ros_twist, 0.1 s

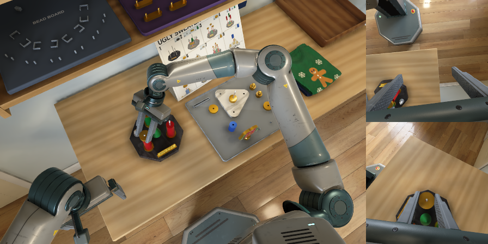R 593 79 156, -16 44 -89, 95 32 -1, 38. L 405 299 312, 0 0 -100, 0 100 0, 128. Base. Camera 204 151 1054, 36 -22 -91, -55 -84 -1

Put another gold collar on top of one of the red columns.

right_twist: {linear: {x: 0.001, y: -0.001, z: -0.050}, angular: {x: 0.00, y: 0.00, z: 0.00}}
right_gripper: {position: 0.028}
left_twist: {linear: {x: 0.000, y: 0.000, z: 0.000}, angular: {x: 0.00, y: 0.00, z: 0.00}}
left_gripper: {position: 0.128}
cmd_vel: {linear: {x: 0.000, y: 0.000}, angular: {z: 0.00}}
